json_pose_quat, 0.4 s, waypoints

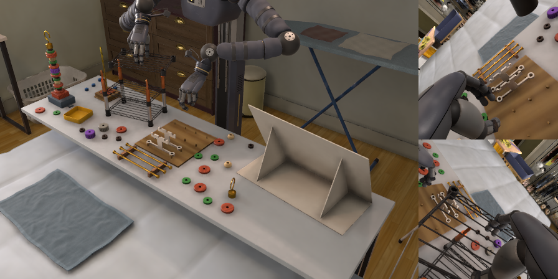R 483 73 296, 0 0 -100, 82 57 0, 71, tips 15 4 125, 24 91 126, 6 89 125, -10 43 56, -22 41 51. L 453 328 168, 0 0 -100, -100 -8 0, 28, tips 15 -25 124, 24 -68 125, 6 -68 125, -10 -40 66, -21 -39 60. Base. Camera 1363 1437 982, -56 -61 -57, -74 68 0
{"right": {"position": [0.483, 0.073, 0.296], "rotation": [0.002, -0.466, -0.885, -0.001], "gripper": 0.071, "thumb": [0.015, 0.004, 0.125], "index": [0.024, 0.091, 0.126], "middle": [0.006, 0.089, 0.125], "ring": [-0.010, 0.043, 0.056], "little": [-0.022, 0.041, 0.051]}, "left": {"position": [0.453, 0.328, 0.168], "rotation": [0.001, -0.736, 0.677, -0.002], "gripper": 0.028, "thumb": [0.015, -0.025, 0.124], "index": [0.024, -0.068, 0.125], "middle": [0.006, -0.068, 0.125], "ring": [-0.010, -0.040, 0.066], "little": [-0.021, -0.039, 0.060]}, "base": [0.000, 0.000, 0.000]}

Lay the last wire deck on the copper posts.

{"right": {"position": [0.483, 0.074, 0.297], "rotation": [0.001, -0.466, -0.885, -0.001], "gripper": 0.056, "thumb": [0.017, 0.033, 0.123], "index": [0.024, 0.076, 0.126], "middle": [0.006, 0.074, 0.123], "ring": [-0.010, 0.042, 0.056], "little": [-0.021, 0.041, 0.051]}, "left": {"position": [0.451, 0.329, 0.169], "rotation": [0.001, -0.736, 0.677, -0.003], "thumb": [0.014, -0.025, 0.124], "little": [-0.022, -0.039, 0.059]}, "base": [0.000, 0.000, -0.111]}
